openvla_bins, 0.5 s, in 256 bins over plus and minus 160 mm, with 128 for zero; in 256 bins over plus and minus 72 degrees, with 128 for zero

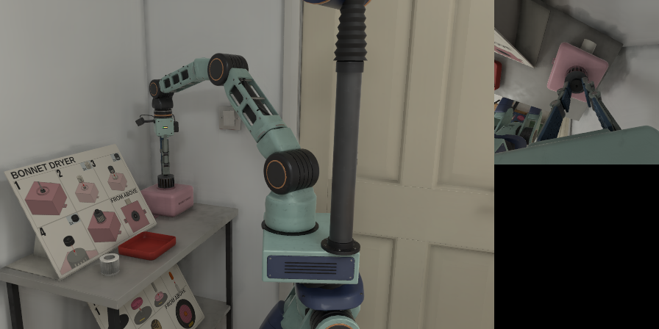R -294 10 1587, 0 97 23, -29 -22 93, 27. Base. Camera 527, 0 -97 -22

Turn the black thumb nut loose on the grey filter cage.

128 127 128 128 26 104 35 128 128 128
